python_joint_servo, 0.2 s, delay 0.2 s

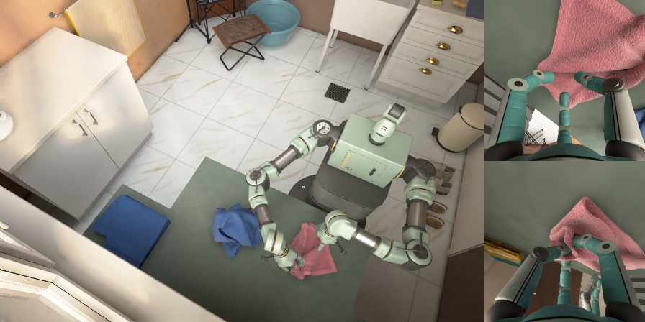R joints 80 30 -71 77 -111 96 16, 588 -86 854, 0 49 -87, -100 -1 0, 14, tips 0 5 143, 15 11 144, -16 13 144. L joints 94 12 -87 104 -123 113 52, 429 -19 868, 0 0 -100, 100 -5 0, 37, tips 0 27 147, 23 -13 146, -23 -13 147. Torso joints 241. Base. Camera 903 -171 2183, -44 -23 -87, -47 88 0
right.servo_j([1.392, 0.516, -1.242, 1.344, -1.933, 1.681, 0.271])
right.gripper.move(0.014)
right.move_thumb(0.000, 0.005, 0.143)
right.move_index(0.015, 0.011, 0.144)
right.move_middle(-0.016, 0.013, 0.144)
left.servo_j([1.639, 0.205, -1.524, 1.810, -2.146, 1.967, 0.914])
left.gripper.move(0.037)
left.move_thumb(0.000, 0.027, 0.147)
left.move_index(0.023, -0.013, 0.146)
left.move_middle(-0.023, -0.013, 0.147)
torso.move(0.241)
base.move(0.000, 0.000, 0.000)

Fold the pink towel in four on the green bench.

right.servo_j([1.321, 0.562, -1.161, 1.339, -1.851, 1.625, 0.216])
right.gripper.move(0.021)
right.move_thumb(0.000, 0.027, 0.126)
right.move_index(-0.015, -0.008, 0.122)
right.move_middle(0.011, -0.006, 0.124)
left.servo_j([1.679, 0.311, -1.568, 1.792, -2.088, 1.921, 0.592])
left.gripper.move(0.043)
left.move_thumb(0.000, 0.029, 0.147)
left.move_index(0.025, -0.014, 0.146)
left.move_middle(-0.025, -0.014, 0.147)
